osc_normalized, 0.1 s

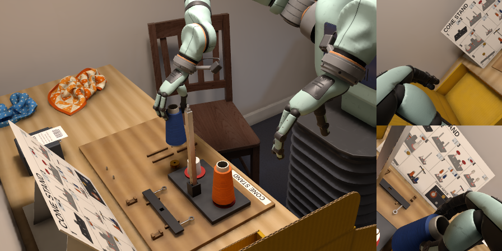R 537 -165 205, 0 0 -100, 100 6 0, 37, tips 13 14 104, 20 64 105, 5 64 105. L 500 269 359, 0 0 -100, -100 0 0, 81, tips 13 10 103, 18 -89 104, 3 -90 105. Base. Camera 892 671 747, -36 -76 -54, -88 46 -6

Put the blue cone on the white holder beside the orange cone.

[-0.042, 0.092, 0.045, -0.002, -0.004, -0.008, 0.44, 0.000, 0.000, 0.000, 0.000, 0.000, 0.000, 0.000, 0.000, 0.000, -0.001, 0.002, 0.000, 0.000, 0.000, 0.000, -1.00, 0.000, 0.000, 0.000, 0.000, 0.000, 0.000, 0.000, 0.000, 0.000, 0.000, 0.000, 0.000]
